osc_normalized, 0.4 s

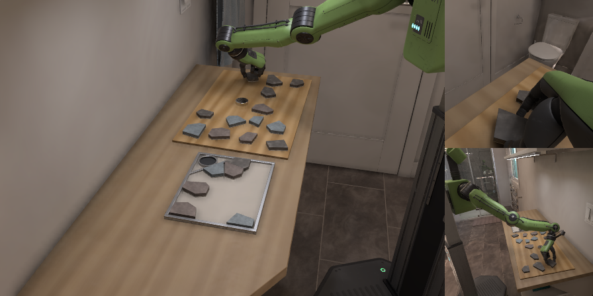R 315 -662 32, -7 -40 -91, -99 15 1, 22, tips 15 20 124, 15 72 125, 6 44 65, -10 42 57. Base. Camera 804 910 732, -20 -83 -53, -97 23 1

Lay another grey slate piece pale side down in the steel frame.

[0.083, -0.022, 0.159, -0.022, 0.032, 0.203, 0.84, 0.000, 0.000, 0.000, 0.000, 0.000, 0.000, 0.000, 0.007, -0.012, 0.000, 0.010, -0.008, 0.000, 0.000, 0.000]
